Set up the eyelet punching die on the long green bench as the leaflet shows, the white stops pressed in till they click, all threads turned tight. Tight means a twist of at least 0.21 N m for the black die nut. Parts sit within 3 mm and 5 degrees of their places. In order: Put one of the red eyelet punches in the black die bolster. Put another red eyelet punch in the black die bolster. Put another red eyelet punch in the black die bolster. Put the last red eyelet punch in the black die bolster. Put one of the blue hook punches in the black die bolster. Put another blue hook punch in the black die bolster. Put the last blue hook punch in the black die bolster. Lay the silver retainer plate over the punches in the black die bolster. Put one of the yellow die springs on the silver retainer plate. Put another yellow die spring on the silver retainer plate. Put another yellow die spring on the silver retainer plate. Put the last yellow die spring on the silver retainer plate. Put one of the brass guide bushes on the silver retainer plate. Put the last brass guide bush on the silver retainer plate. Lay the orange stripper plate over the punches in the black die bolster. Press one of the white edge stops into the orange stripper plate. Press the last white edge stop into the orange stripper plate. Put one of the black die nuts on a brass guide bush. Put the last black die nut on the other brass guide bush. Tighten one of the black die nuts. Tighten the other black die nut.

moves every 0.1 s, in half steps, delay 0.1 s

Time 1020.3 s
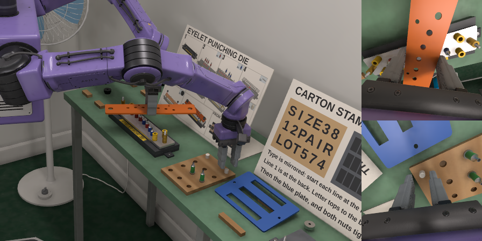C529 R550719576500600500406500465030e487626537 L491706629500600500513500401058e442620689

hold
hold
L497498499500516500500
L497498499500532500500
L497498499500544500500
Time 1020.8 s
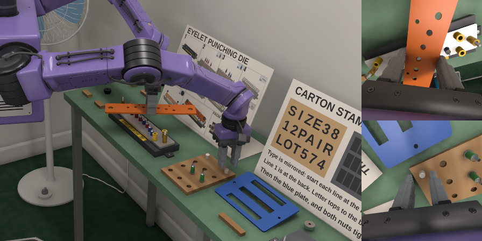C529 R550719576500600500406500465030e487626537 L491706629500600500504500400058e442621689

L497498499500546500500
L496500500500546500500e498520513
L496500500500546500500
L497498499500544500500
L497498499500544500500
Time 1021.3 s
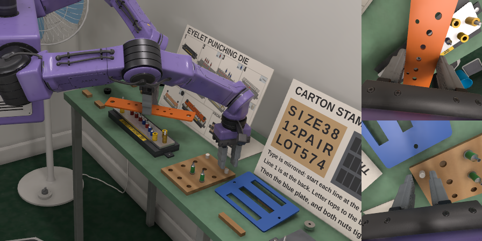C529 R550719576500600500406500465030e487626536 L491706629500600500470500405058e442624691

L499498498500544500500
L498500501500546500500
L498500501500546500500
L498498501500546500500e499520510
L498498501500546500500
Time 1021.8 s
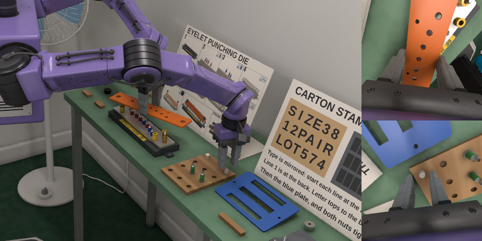C529 R550719576500600500406500465030e487626536 L491706629500600500439500421058e441627693

L498498501500544500500
L503498505500540500500
L512498511500532500500
L533498527500520500500
L552498538
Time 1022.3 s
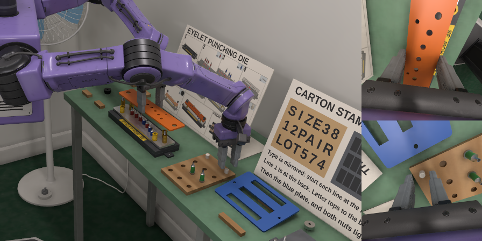C529 R550719576500600500406500465030e487626537 L492706630500600500420500440058e441630694

L556498541
L545500531
L525500517
hold
hold
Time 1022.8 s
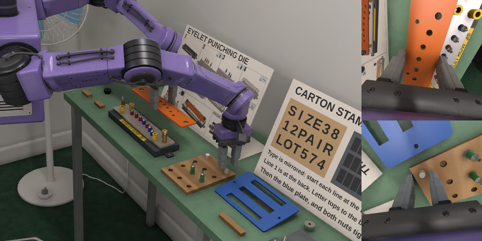C529 R550719576500600500406500465030e487626537 L501706637500600500419500441058e442632693

hold
hold
L488498496
L474498488e491502512
L451500478
L434502470500502500500
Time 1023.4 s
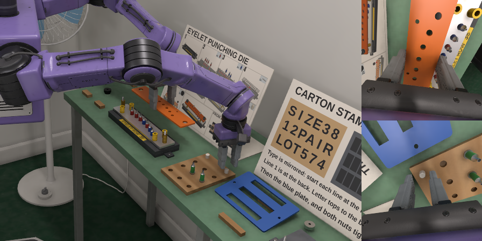C529 R550719576500600500406500465030e487626537 L498706636500600500419500441058e441632695

L428512467
L434522470
L455532481498500501500
L479532492
L494530499
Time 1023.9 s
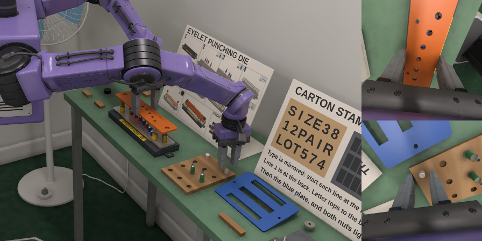C529 R550719576500600500406500465030e487626536 L486710630500600500418500442058e440632696

L500524500
L500514500
hold
hold
hold
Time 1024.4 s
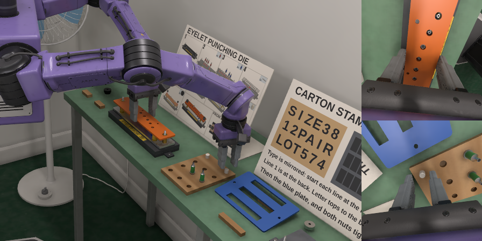C529 R550719576500600500406500465030e487626536 L486714630500600500418500442058e440633696

R499510498 L500500500500500500515
R499520498500502500500
R499528498
R499526498 L500498500
R502516499 L500488500
